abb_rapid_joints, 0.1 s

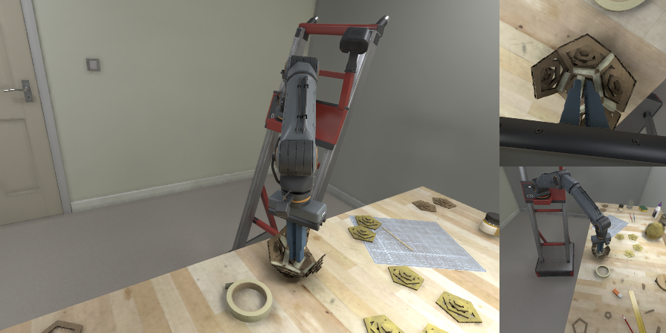R joints -38 64 51 9 69 25, 602 510 39, -15 7 -99, 16 -98 -9, 8. Torso joints 724. Camera 1121 815 521, -66 -64 -39, -72 69 8
MoveAbsJ [-38.2,64.2,51.0,8.9,69.2,25.3], vmax, fine, tool0;
g_MoveTo 8.0;
Set_torso [723.8];

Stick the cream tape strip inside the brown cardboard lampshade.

MoveAbsJ [-40.5,63.6,52.7,2.0,65.5,28.9], vmax, fine, tool0;
g_MoveTo 9.0;
